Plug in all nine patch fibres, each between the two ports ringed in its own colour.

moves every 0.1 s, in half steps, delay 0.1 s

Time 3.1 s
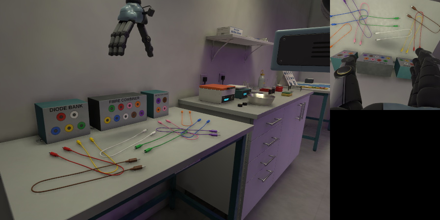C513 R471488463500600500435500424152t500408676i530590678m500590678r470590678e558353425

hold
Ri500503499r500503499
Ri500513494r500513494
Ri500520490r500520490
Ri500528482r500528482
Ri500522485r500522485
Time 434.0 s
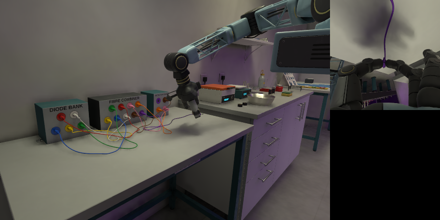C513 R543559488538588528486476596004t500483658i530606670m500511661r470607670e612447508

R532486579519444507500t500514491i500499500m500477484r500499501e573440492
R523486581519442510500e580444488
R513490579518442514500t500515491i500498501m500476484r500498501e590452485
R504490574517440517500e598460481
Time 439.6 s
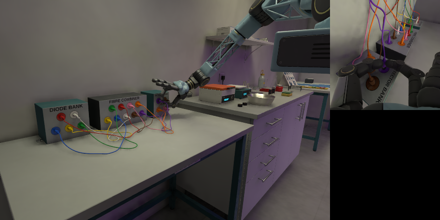C513 R500554534416548473462414465004t500483658i530626655m500511661r470626655e620435507

R501498502497494497500t500511494i500493506m500484490r500495504
Rt500516490i500493506m500476483r500493506
Rt500520487i500492506m500470477r500493506
R498500501t500518489i500492506m500473481r500492506
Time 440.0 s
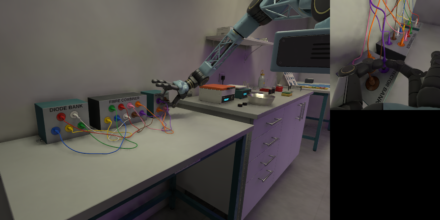C513 R500554534418548470462414465004t500483659i530620661m500511661r470621659e618435507

R494500505t500515491i500492506m500478485r500492506
R491500505500498500500t500512493i500492505m500481489r500492506
R491500508t500515491i500492505m500478486r500492505
Rt500517490i500492505m500475483r500492505
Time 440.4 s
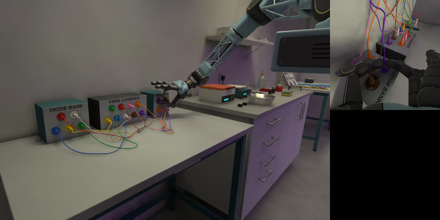C513 R499554534418548470463414465004t500484659i530610668m500511661r470612666e617435507

R494500502t500519488i500492505m500472480r500492505
Rt500521486i500492505m500469477r500492504
Rt500523484i500491504m500466473r500493504
Rt500524483i500508495m500465472r500509495
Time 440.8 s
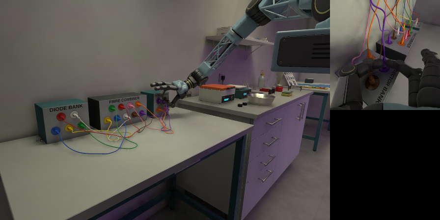C513 R499554535418548470463414465004t500484659i530601673m500511661r470602672e616435507

Ri500520487r500518488
Ri500520487r500519487
Ri500516488r500515488
Ri500511491r500509493
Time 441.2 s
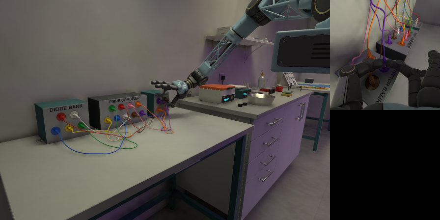C513 R499554535418548470462414465004t500484659i530617663m500511661r470618662e616435507

Rr500506495
hold
hold
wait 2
R496500501501502502500t500501498i500499501m500503498r500499501
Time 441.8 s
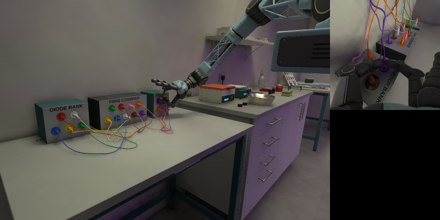C513 R499554535418548470462414465004t500484659i530626656m500511661r470626655e616435507

R497502500t500497498m500507498
R497502500501502502500m500508498
R499500498501502502500m500508499
Rm500502501
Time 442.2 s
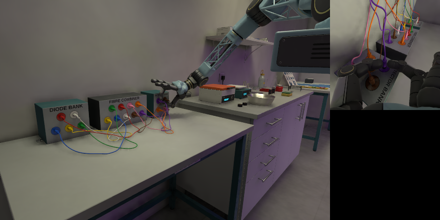C513 R498554535417548471463414465011t500482658i530625657m500517659r470625656e617436507

R505500496
R511502488m500498501
R521500479
R524498473500502500500e536494498
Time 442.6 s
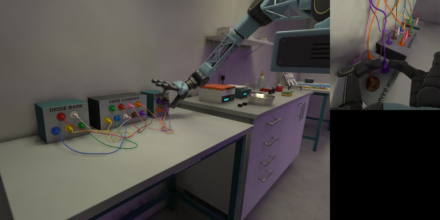C513 R500554533417548472463414464013t500481657i530625657m500517660r470625656e619436507

R521500476501506502500
R514502485
hold
hold
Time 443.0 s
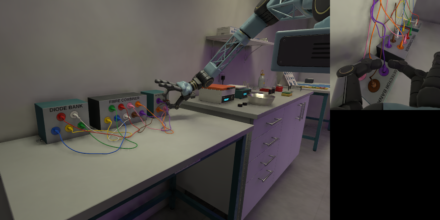C513 R504554529416547474463414465013t500481657i530625657m500517660r470625656e626435506

hold
Rt500501500m500498500
Rt500504500m500495500
hold
Rt500504500m500495500
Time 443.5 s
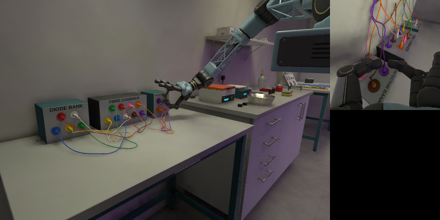C513 R503554529416547474463414465010t500482657i530625657m500515660r470625656e626435506

Rt500504501m500495500
Rm500495500
Rt500504500m500496500
Rt500504500m500497500
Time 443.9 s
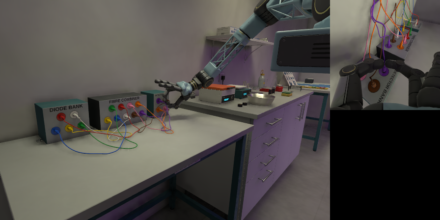C513 R503554529416547474463414465000t500486658i530625657m500509660r470625656e626435506

Rt500500499m500499500
R495500504t500501499i500496504m500496498r500496504
R492500507t500501499i500493506r500495505
R487500509t500502499i500493506r500493506
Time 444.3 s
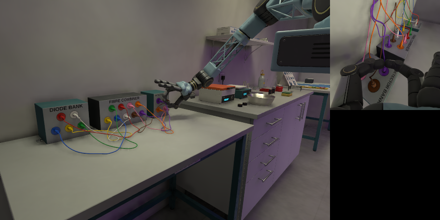C513 R503554530416547474463414465000t500487658i530625657m500508660r470625657e626435506

R484500512i500495504r500493506
R482500516t500510494i500495504m500485491r500497503
R479500518t500517489i500494505m500474482r500495504
Rt500521485i500492506m500469475
